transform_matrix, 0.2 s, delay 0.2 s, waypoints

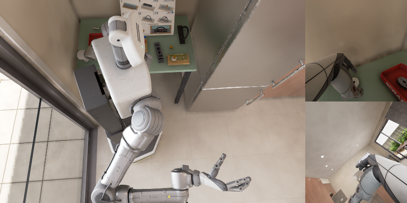R 311 -532 470, 96 24 14, 18 -91 37, 104, tips 9 -10 133, 25 112 135, 7 113 135, -11 113 131. L -127 549 60, 20 44 -88, 91 -41 0, 30, tips 13 -19 134, 16 -83 135, 7 -47 80, -11 -44 71. Base. Camera -22 -415 1263, 16 32 -93, 92 -39 2
right matrix: -0.212 0.176 0.961 0.311 0.331 -0.913 0.240 -0.532 0.920 0.369 0.135 0.470; gripper: 0.104; thumb: 0.009 -0.010 0.133; index: 0.025 0.112 0.135; middle: 0.007 0.113 0.135; ring: -0.011 0.113 0.131
left matrix: 0.358 0.912 0.200 -0.127 0.800 -0.410 0.439 0.549 0.482 0.003 -0.876 0.060; gripper: 0.030; thumb: 0.013 -0.019 0.134; index: 0.016 -0.083 0.135; middle: 0.007 -0.047 0.080; ring: -0.011 -0.044 0.071
base: 0.000 0.000 0.000

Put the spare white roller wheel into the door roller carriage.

right matrix: -0.212 0.176 0.961 0.312 0.331 -0.913 0.240 -0.532 0.919 0.369 0.135 0.469
left matrix: 0.358 0.913 0.197 -0.140 0.801 -0.409 0.438 0.546 0.480 0.001 -0.877 0.047; gripper: 0.031; thumb: 0.013 -0.018 0.134
base: 0.000 0.000 0.001
